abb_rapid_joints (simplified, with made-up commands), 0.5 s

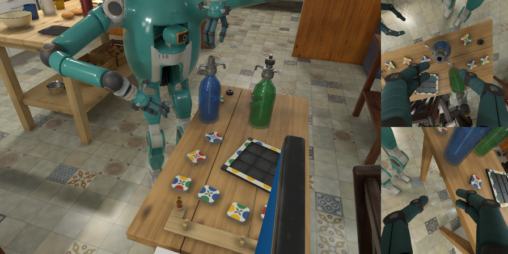R joints 53 67 -46 105 108 -58 -5, 441 -143 95, -2 69 -72, 79 45 41, 54, tips 0 -41 146, 12 30 147, -12 30 147. L joints 113 56 -62 106 -69 104 -158, 411 97 350, 0 0 -100, -54 84 0, 56, tips 0 37 145, 12 -36 146, -12 -36 146. Torso joints 452. Base. Camera 1368 -351 708, -76 28 -59, 34 94 1
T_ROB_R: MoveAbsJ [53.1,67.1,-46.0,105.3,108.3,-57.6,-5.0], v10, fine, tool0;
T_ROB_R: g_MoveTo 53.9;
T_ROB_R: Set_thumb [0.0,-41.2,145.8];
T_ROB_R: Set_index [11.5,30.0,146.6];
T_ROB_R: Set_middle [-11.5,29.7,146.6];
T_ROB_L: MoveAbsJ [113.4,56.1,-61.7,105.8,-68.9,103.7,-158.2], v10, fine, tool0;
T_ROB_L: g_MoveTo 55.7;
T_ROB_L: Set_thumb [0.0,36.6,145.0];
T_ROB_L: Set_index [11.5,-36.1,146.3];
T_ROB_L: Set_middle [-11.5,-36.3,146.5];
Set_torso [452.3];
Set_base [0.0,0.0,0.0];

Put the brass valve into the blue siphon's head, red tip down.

T_ROB_R: MoveAbsJ [58.0,73.2,-45.1,94.8,104.2,-72.5,-25.1], v300, fine, tool0;
T_ROB_R: g_MoveTo 25.2;
T_ROB_R: Set_thumb [0.0,-24.7,143.9];
T_ROB_R: Set_index [11.5,16.8,145.5];
T_ROB_R: Set_middle [-11.5,16.6,145.5];
T_ROB_L: g_MoveTo 55.6;
T_ROB_L: Set_thumb [0.0,36.8,145.0];
T_ROB_L: Set_index [11.5,-35.7,146.3];
T_ROB_L: Set_middle [-11.5,-35.9,146.4];
Set_base [0.2,-0.1,0.0];
